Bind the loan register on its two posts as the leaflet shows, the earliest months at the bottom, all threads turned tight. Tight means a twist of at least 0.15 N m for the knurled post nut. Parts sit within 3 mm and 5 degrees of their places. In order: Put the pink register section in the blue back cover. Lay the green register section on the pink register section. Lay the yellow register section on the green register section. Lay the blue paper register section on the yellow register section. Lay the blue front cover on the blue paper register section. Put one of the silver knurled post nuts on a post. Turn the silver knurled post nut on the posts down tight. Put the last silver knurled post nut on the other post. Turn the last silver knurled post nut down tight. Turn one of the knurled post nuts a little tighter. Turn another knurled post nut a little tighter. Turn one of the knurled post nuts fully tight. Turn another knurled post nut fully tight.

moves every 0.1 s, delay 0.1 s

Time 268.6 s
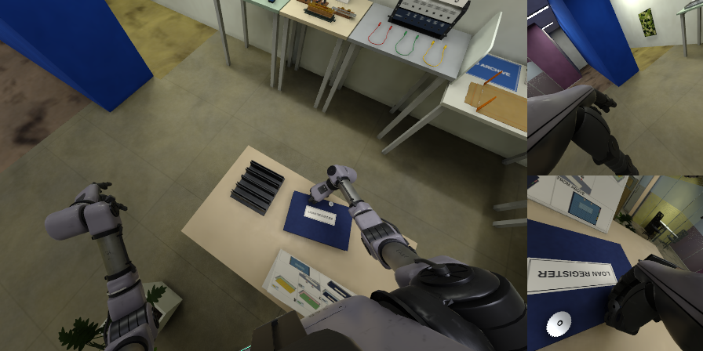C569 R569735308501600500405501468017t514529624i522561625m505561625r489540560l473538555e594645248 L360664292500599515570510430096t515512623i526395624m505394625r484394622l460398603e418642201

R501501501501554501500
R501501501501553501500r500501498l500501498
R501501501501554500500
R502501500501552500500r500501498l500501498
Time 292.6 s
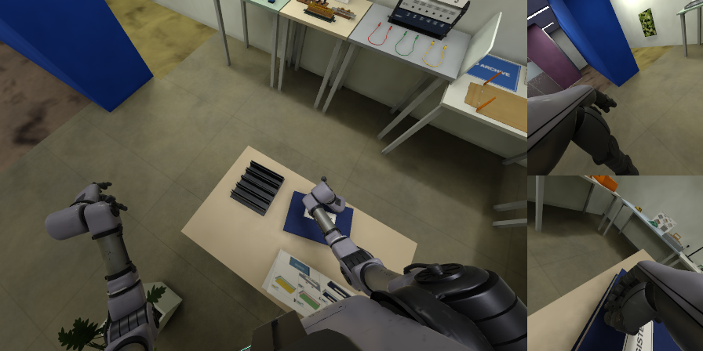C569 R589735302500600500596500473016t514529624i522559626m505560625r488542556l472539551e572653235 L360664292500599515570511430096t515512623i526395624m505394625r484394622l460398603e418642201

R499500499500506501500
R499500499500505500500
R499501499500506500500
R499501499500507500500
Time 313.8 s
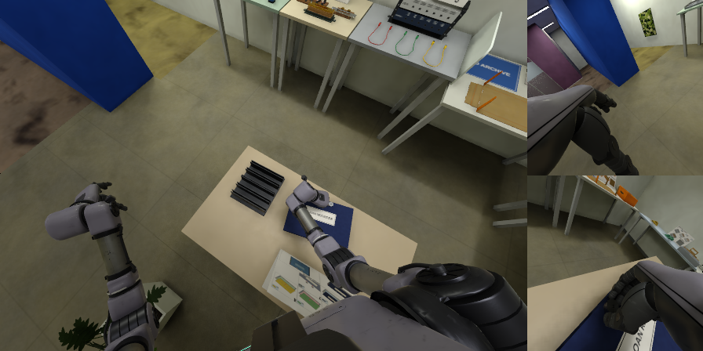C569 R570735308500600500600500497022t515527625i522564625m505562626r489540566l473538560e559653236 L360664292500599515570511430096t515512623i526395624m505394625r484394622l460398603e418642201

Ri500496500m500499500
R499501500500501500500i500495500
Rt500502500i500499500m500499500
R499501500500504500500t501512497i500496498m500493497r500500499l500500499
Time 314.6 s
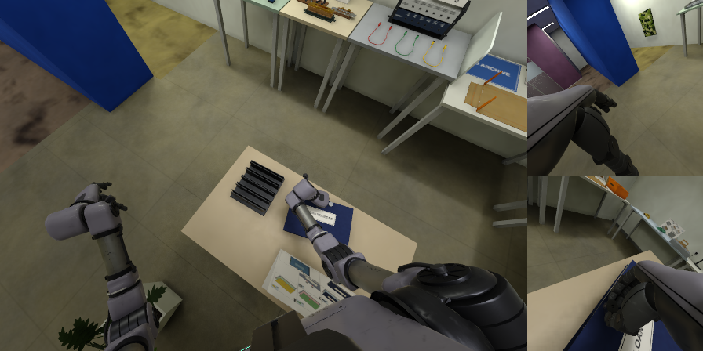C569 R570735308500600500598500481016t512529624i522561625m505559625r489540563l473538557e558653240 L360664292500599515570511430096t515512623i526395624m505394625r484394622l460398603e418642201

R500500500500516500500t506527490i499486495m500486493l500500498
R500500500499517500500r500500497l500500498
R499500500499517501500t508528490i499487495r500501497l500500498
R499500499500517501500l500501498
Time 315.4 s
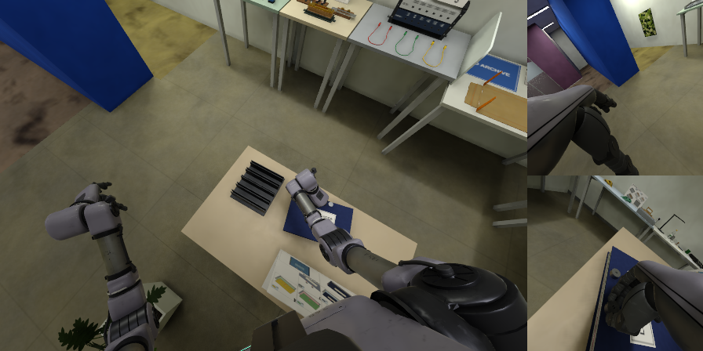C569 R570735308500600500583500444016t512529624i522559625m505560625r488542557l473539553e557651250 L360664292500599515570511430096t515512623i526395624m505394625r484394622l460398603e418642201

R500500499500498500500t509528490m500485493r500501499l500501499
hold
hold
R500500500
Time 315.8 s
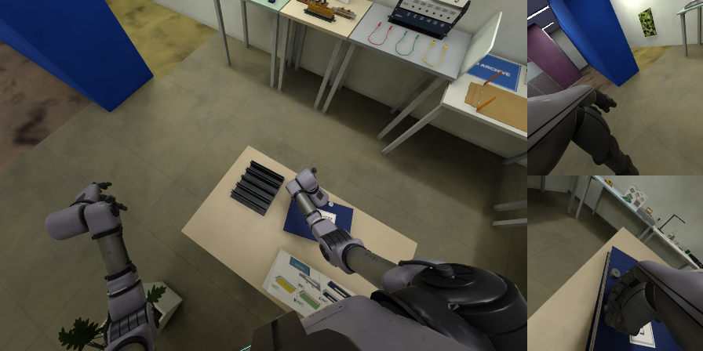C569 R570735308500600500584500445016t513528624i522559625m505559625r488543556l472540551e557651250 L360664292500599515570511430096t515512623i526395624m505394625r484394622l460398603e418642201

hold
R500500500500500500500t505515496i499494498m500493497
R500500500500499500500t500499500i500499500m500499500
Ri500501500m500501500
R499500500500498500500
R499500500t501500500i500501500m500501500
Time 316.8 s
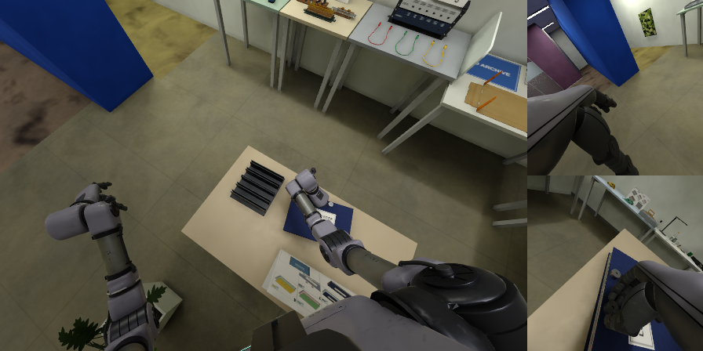C569 R570734308500600500585500448025t513524624i522564625m505564626r488543556l472540551e557651248 L360664292500599515570511430096t515512623i526395624m505394625r484394622l460398603e418642201

R500487500i501511500m500511500r500497507l500499505
R500489500t501497500r500499506l500499504
R500494500i500502500r500500504l500499504
hold
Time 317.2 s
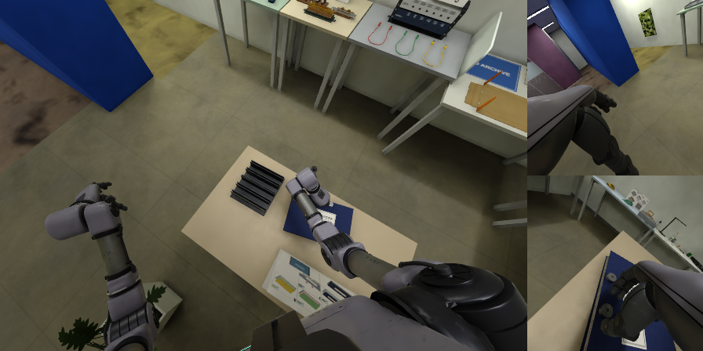C569 R570730308500600500585500448044t515517624i523576625m505576626r489540563l473538557e558652247 L360664292500599515570511430096t515512623i526395624m505394625r484394622l460398603e418642201

Rr500500501
hold
R500496500t500497500i500503500m500503500
R500489501t500494500i501507500m500506500
R499480502504501500500t500490500i501510500m500509499
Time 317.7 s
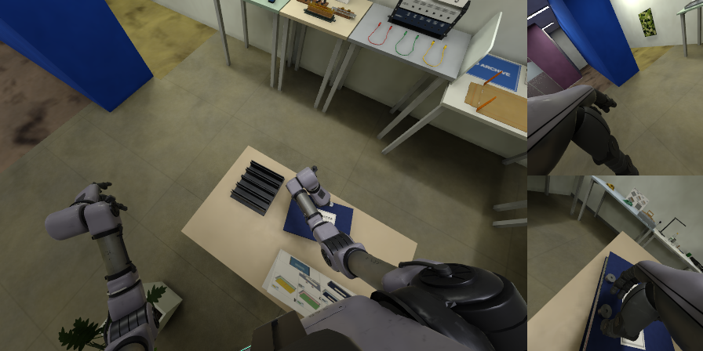C569 R570728308500600500585500448047t515516624i523578625m505578626r489540566l473538559e559652246 L360664292500599515570511430096t515512623i526395624m505394625r484394622l460398603e418642201

R498470503512504499500t500489500i501511500m500511499
R497461502519507498500t500490500i501509500m500510500
R498456500523509498500
R500458499523510499500
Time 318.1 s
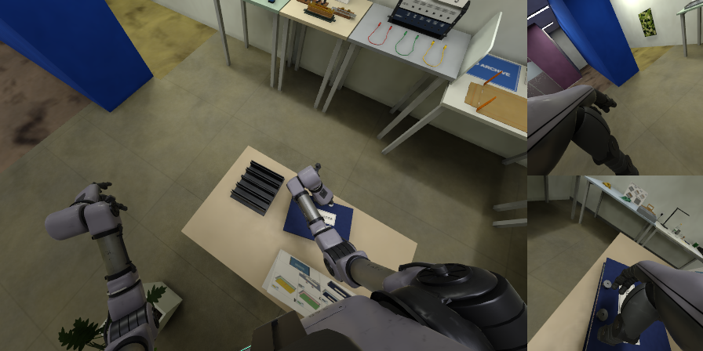C569 R569717309502599515582507444069t515505624i524589625m505589625r489540566l473538559e560653238 L360664292500599515570511430096t515512623i526395624m505394625r484394622l460398603e418642201

R502463498520510500500
R503471498516508500500
R503479498511505500500
R502487498506503500500
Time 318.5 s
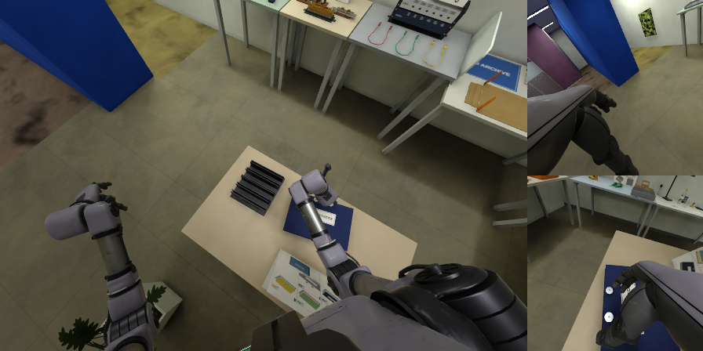C569 R570701310506591542575524438075t515502624i525591625m505592626r489540566l473538559e561653227 L360664292500599515570510430096t515512623i526395624m505394625r484394622l460398603e418642201

R501495499
R500499500501501500500
hold
hold
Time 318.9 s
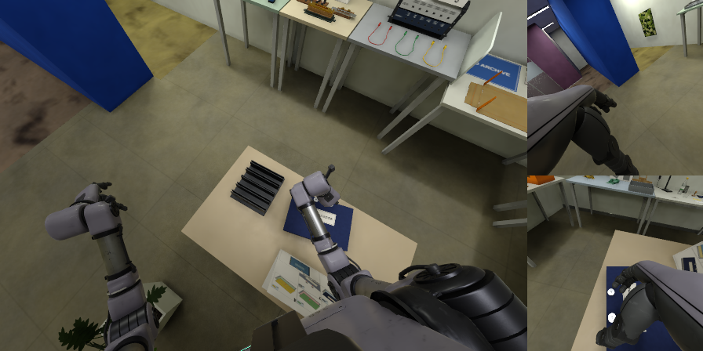C569 R570697310507588547573528437075t515502624i525591625m505592626r489540566l473538559e561653224 L360664292500599515570511430096t515512623i526395624m505394625r484394622l460398603e418642201

hold
hold
hold
hold
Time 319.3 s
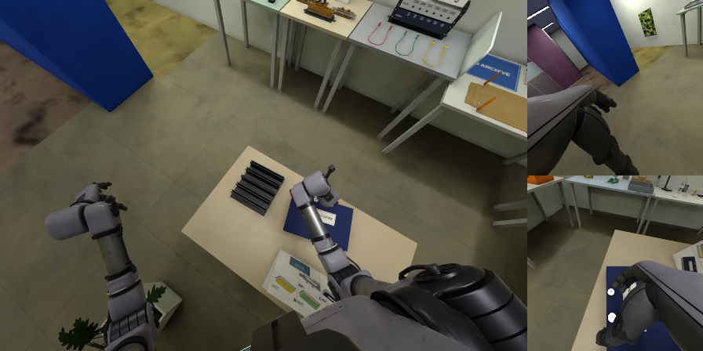C569 R570698309507588547573528437075t515502624i525591625m505592626r489540566l473538559e561653224 L360664292500599515570511430096t515512623i526395624m505394625r484394622l460398603e418642201

hold
hold
hold
hold
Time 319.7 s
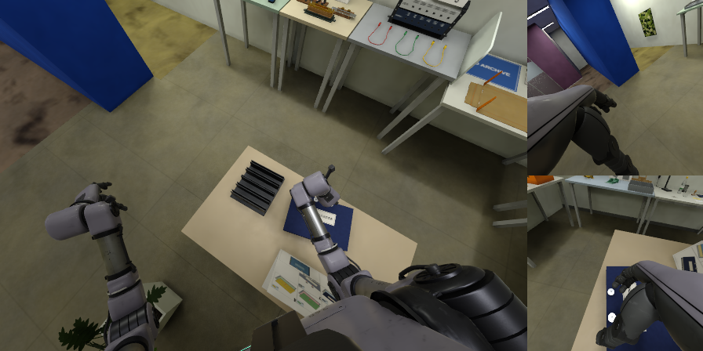C569 R570698309507588547573528437075t515502624i525591625m505592626r489540566l473538559e561653224 L360664292500599515570511430096t515512623i526395624m505394625r484394622l460398603e418642201

done
